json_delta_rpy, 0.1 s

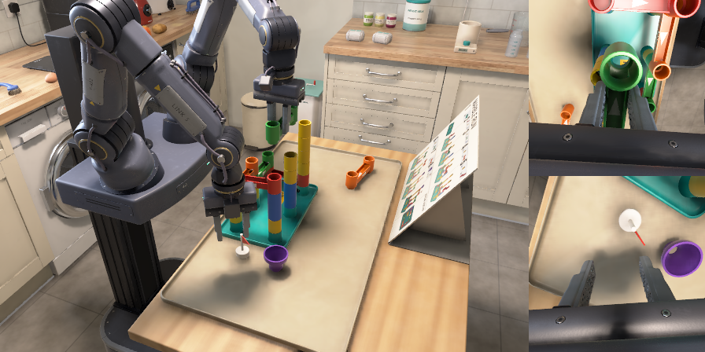R 402 -235 113, 0 0 -100, 84 55 0, 49. L 431 -18 283, 0 0 -100, -100 5 0, 23. Base. Camera 772 -901 761, -33 77 -55, 92 39 -2

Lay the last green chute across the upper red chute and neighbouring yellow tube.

{"left": {"position": {"x": 5.9, "y": -14.9, "z": -10.0}, "rotation": {"roll": -0.2, "pitch": 0.2, "yaw": 0.5}, "grip": 0.00}}
